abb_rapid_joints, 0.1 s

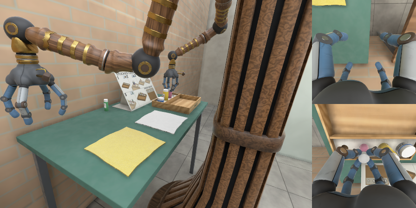R joints 88 74 -129 106 60 -59 -14, 442 -515 113, 0 0 -100, 70 71 0, 29, tips 0 -24 179, 24 0 180, 0 25 178, -25 1 179. L joints -30 19 62 99 -18 -107 -81, 580 419 161, 0 0 -100, -70 71 0, 130, tips 0 75 179, 74 0 179, 0 -75 179, -74 0 179. Torso joints 595. Base. Camera -61 654 378, 46 -83 -31, -87 -49 4
T_ROB_R: MoveAbsJ [88.1,74.3,-129.1,105.7,60.4,-58.9,-14.0], vmax, fine, tool0;
T_ROB_R: g_MoveTo 28.8;
T_ROB_R: Set_thumb [0.0,-23.5,179.1];
T_ROB_R: Set_index [23.7,0.3,179.7];
T_ROB_R: Set_middle [0.4,24.9,178.4];
T_ROB_R: Set_ring [-24.7,0.5,179.3];
T_ROB_L: MoveAbsJ [-29.5,19.0,61.5,99.1,-17.6,-107.5,-81.3], vmax, fine, tool0;
T_ROB_L: g_MoveTo 129.9;
T_ROB_L: Set_thumb [0.0,74.9,178.8];
T_ROB_L: Set_index [74.0,0.0,179.2];
T_ROB_L: Set_middle [0.0,-74.6,179.0];
T_ROB_L: Set_ring [-74.0,0.0,179.2];
Set_torso [595.5];
Set_base [0.0,0.0,0.0];

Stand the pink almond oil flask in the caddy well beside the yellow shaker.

T_ROB_R: g_MoveTo 25.3;
T_ROB_R: Set_thumb [0.0,-23.6,179.2];
T_ROB_R: Set_ring [-24.8,0.5,179.3];
T_ROB_L: g_MoveTo 130.1;
T_ROB_L: Set_thumb [0.0,74.7,179.5];
T_ROB_L: Set_index [74.4,0.0,179.2];
T_ROB_L: Set_middle [0.0,-74.3,179.0];
T_ROB_L: Set_ring [-74.4,0.0,179.2];
Set_base [0.1,0.0,0.0];
